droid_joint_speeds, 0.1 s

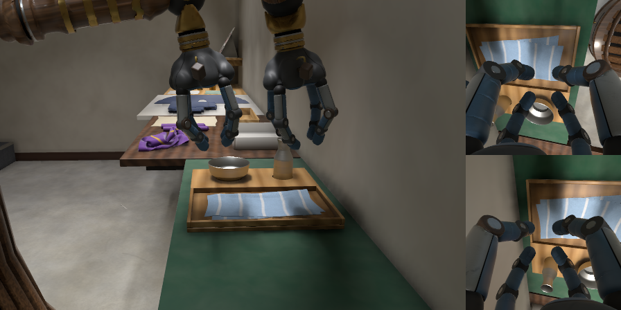R joints 28 69 -103 93 57 -75 -63, 701 -34 980, 20 0 -98, -70 70 -14, 45, tips 0 -32 179, 32 0 179, 0 32 179, -32 0 179. L joints -103 47 99 115 -45 -89 35, 515 -36 979, 20 0 -98, -69 -71 -14, 45, tips 0 32 179, 32 0 179, 0 -32 179, -32 0 179. Torso joints 544. Base. Camera 503 -835 1159, 6 96 -26, 100 -6 1

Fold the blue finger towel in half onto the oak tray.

done
